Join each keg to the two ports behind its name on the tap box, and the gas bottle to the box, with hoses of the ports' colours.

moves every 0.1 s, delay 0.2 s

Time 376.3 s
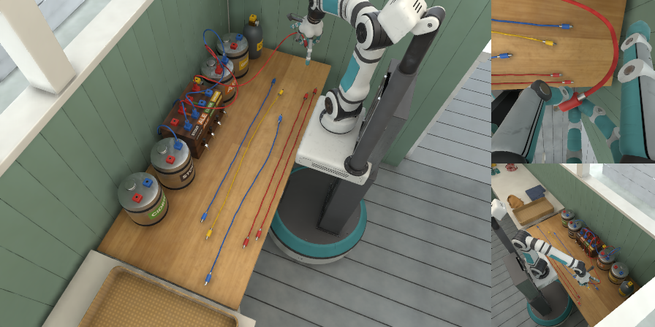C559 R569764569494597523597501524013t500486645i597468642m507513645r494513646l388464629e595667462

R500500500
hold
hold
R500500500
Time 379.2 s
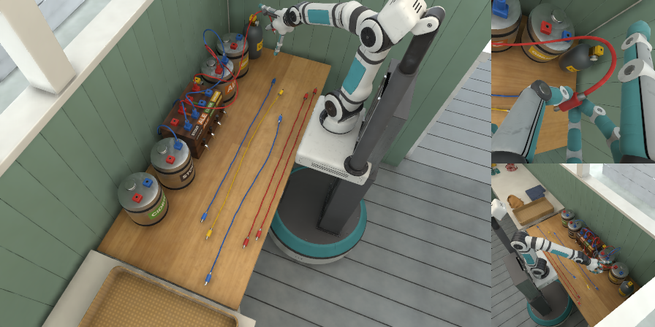C559 R527753582462565566587501550013t500486645i597468642m507513645r494513646l388464629e597667463

R455494507519486515500
R460498507517484515500
R463512509513485513500
R465527513509489511500
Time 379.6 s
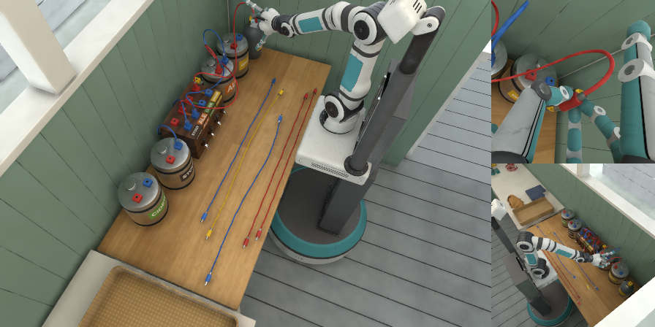C559 R508748586440535572577501564013t500486645i597468642m507513645r494513646l388464629e590667475

R467540517507493509500
R472550519504496505500
R477556519
R482551516
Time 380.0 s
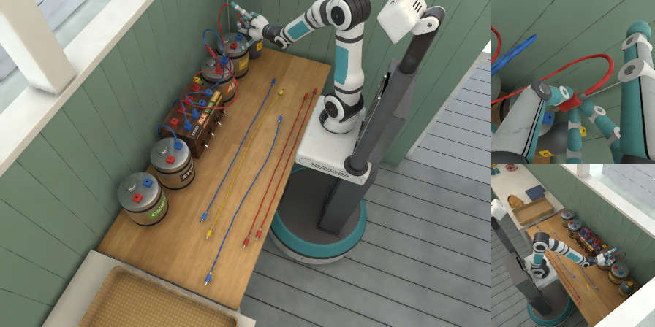C559 R492760592427517566567502574013t500486645i597468642m507513645r494513646l388464629e573674499

R486541512
R490529509
R494519506
R498509503
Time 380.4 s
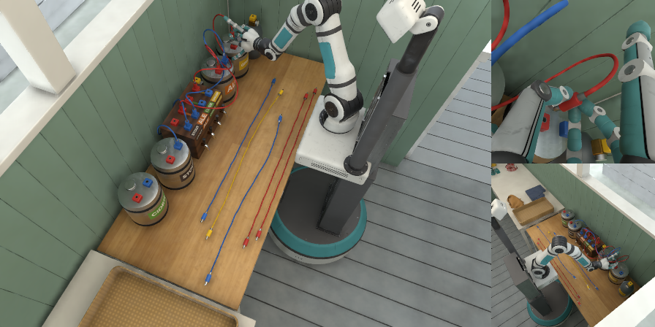C559 R485781599426516565566502575013t500486645i597468642m507513645r494513646l388464629e562685515

R500502500
hold
hold
hold
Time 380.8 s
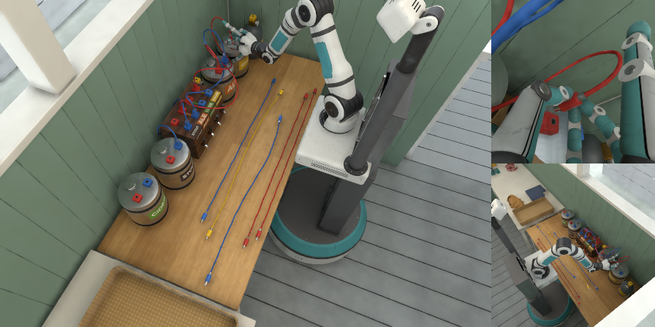C559 R483785600426516565567502575013t500486645i597468642m507513645r494513646l388464629e560687517

hold
R501498499
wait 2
R504501502501501500500
R507502504501502500500
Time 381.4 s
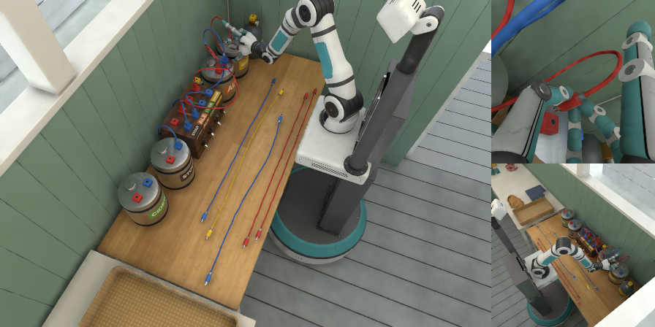C559 R483784600426516565567502575013t500486645i597468642m507513645r494513646l388464629e560687516

R509504506500504501500
R509504506500504501500
R506505504
R503505502501501500500
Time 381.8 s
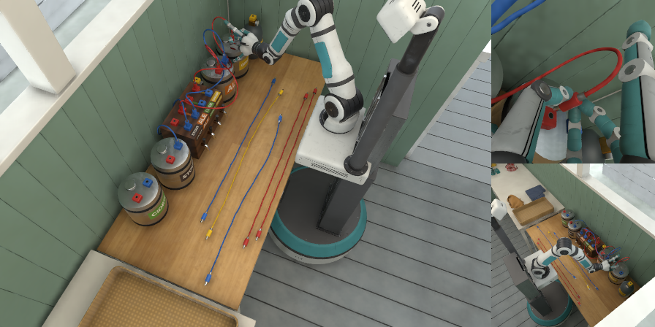C559 R486786602429516568569502572013t500486645i597468642m507513645r494513646l388464629e560687517

R501506500
R500506499
R500504499
R501503499
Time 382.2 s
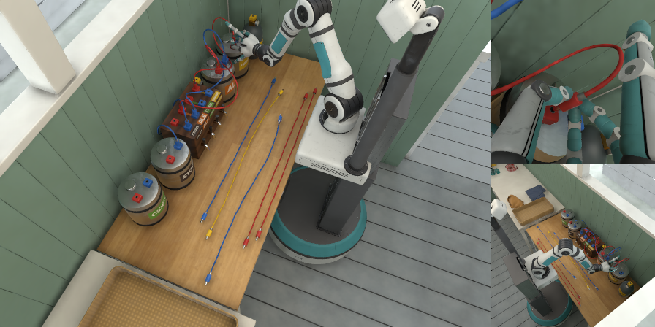C559 R487789603430515569570501571013t500486645i597468642m507513645r494513646l388464629e559689519

R501503499
R501504499
hold
R501502500
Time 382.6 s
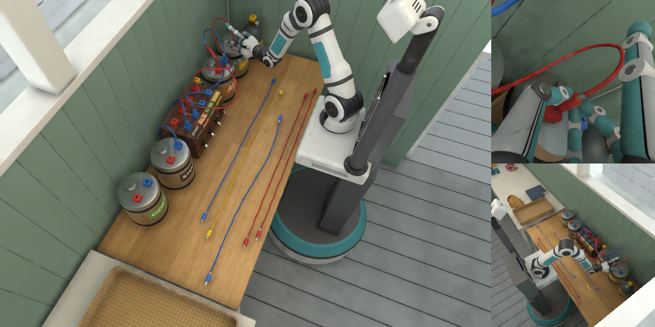C559 R487790603430515569570501571013t500486645i597468642m507513645r494513646l388464629e558691521

hold
hold
hold
R502503499501500500500
R502504499502500500500
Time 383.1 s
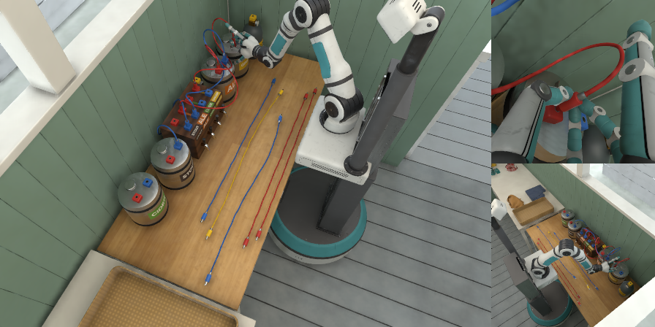C559 R487790603430515569570501571013t500486645i597468642m508513645r494513646l388464629e558691521

R501506499503500500500
R501505499503500500500
hold
Rl501501501
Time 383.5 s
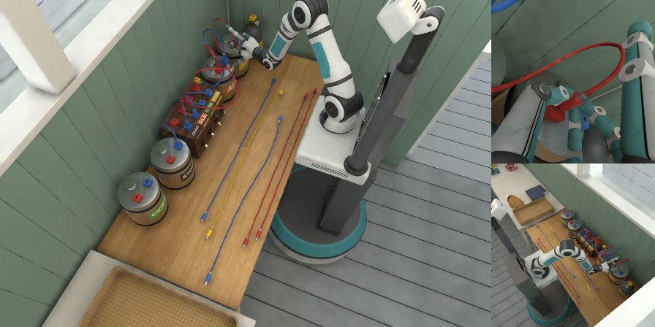C559 R487792602429512570570499571013t500486645i598468642m508513645r494513646l388463629e557693522

Rl502502502
Rl503503503
Rt500519486i501500500m493489491r508487490l504504503
R501503500t500491497m506508500r494508500
Rt500487497l504504503
Rt500487496m505508499r493507499
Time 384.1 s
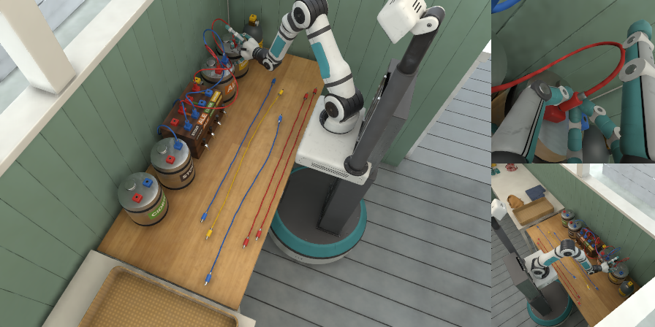C559 R487792602429512570570499571013t500486645i598468641m508513645r494513646l389464630e557693522

Rt500488500m506508499r493507499l499502500
Rt500498503m503505500r494507501l495501497
Rt500503504m501502501r493508502l493500496
Rr498503502l494500495
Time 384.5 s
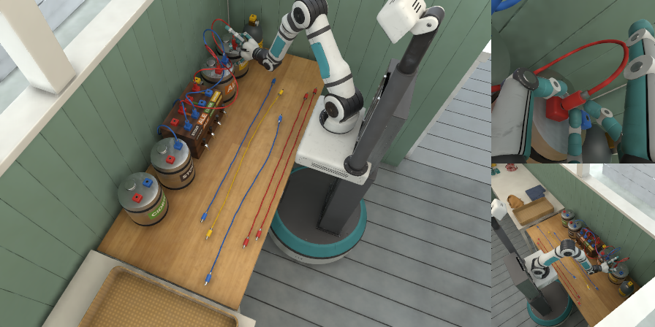C559 R487793602429513570570499571037t500471641i598468641m515522643r488522644l391465631e557693522

Rr502498501l496499496
Rm500499501r503496500l501499500
Rt500500501m500499501r502496500l498497497
Rl497496496
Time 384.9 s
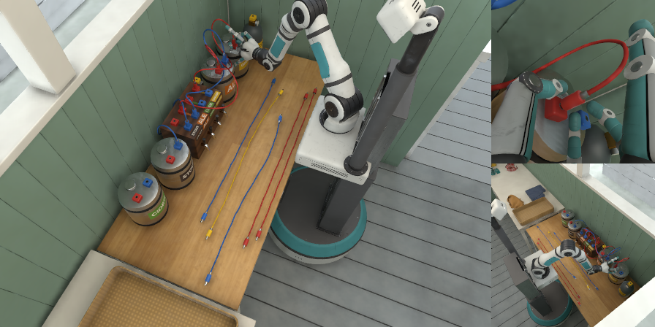C559 R487793603430512570570499571039t500475645i598468641m515523645r484526646l385464627e556693522

Rl497495495
Rl498498497
R501497499t500499500r499499500l499501499
R501494499m500499501l497501497
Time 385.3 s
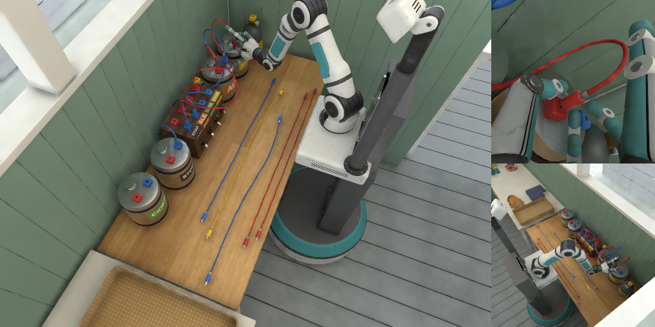C559 R487793602430512570570498571036t500475646i598468641m515523645r486523646l385461626e556693522

R501493500496501496500t500499501
R500492500490503490500
R499490500485506486500
R499489499482507483500
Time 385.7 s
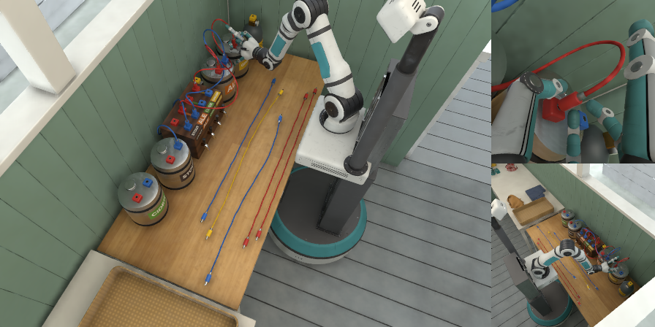C559 R487791603430515570571498571037t500474646i598468641m515522646r485522646l387462628e558691521

R499489499480506482500
R499490500478504481500
R499491501478502482500
R499492502478501482500m501500500
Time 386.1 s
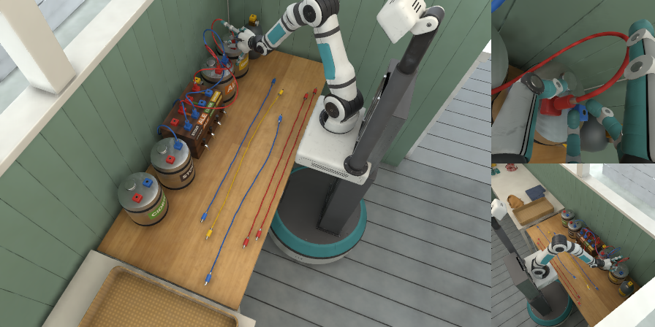C559 R487788603443547568576498565036t500474647i598468641m515522646r485522646l386462628e563681509

R500493502477501481500
R499494502476500481500
R500495502476500481500
R500496502477500481500
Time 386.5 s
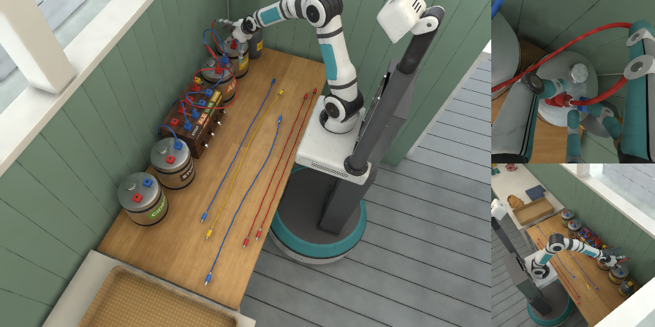C559 R486786603464582545577499563037t500474647i598468641m516522646r485522646l386462628e562681509

R499497502479500482500
R499498502481500485500
R500499500487500490500
hold
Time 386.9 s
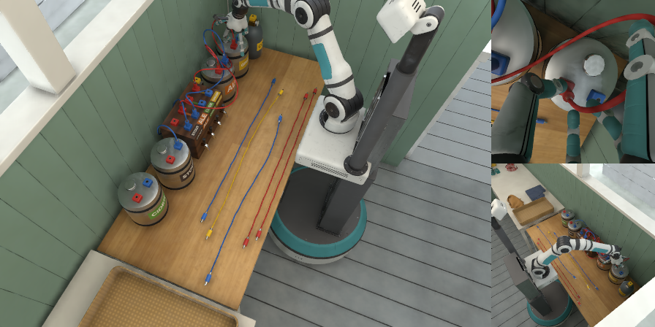C559 R486785603485597519577499564037t500474647i598468641m516522646r485522646l386462628e556689517

hold
R502498499
hold
hold
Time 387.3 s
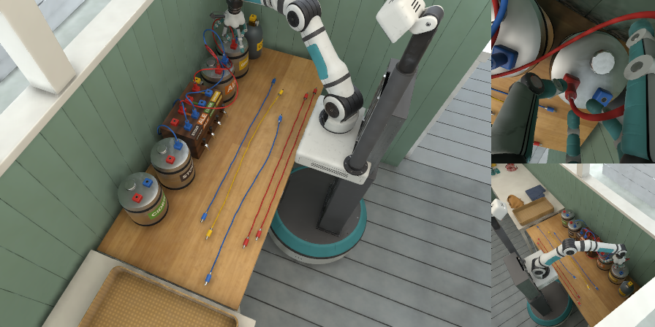C559 R486785603494600507577500564037t500474647i598468641m516522646r485522646l386462628e552696522

Rt500515500i494502503m494492501r505492501l496499496
Rt500516500i495502503l507503507
Ri478507510m494492500r505492500l513505511
Ri478507509m494492499r506492499l519507515
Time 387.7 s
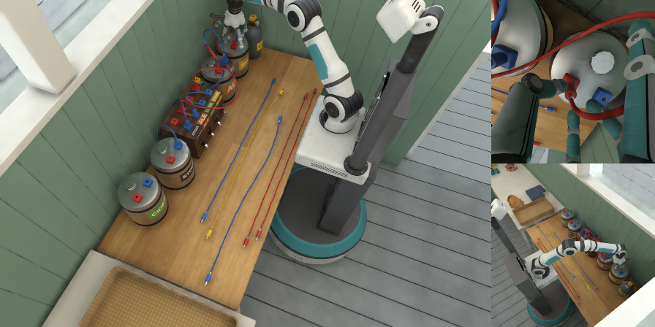C559 R486785603494600507577500564034t500476647i597468642m515521647r486521647l386462628e552696522

Rt500503499i478507508m495493499r505493499l520507514
Rt500503499i477508505l521507512
Rt500503498i477508504l522507510
Rt500503498i477508502r503496499l522507509
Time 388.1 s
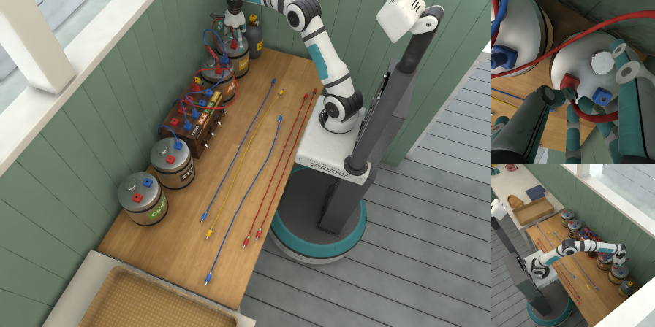C559 R486785603494600508577500564009t500489647i575475651m508511647r492511647l402469641e552696522

Ri477507500r504494498l523507506
Rt500503498i477507498m498498499r505493497l523507505
Ri478507497m497497498r506492496l523507503
Rt500504498i481506497m497498498r506492495l523508501
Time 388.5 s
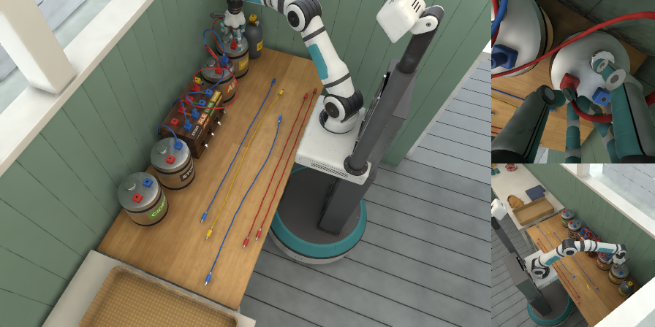C559 R486785603494600508577500564006t500490647i549484655m507509647r493509648l428477653e552695522

R500500499t500505498i483506496m498499499r506492493l523508499
R500504499
R501509499
R501512499t500501500i488504496m499500500r499500500l521507495
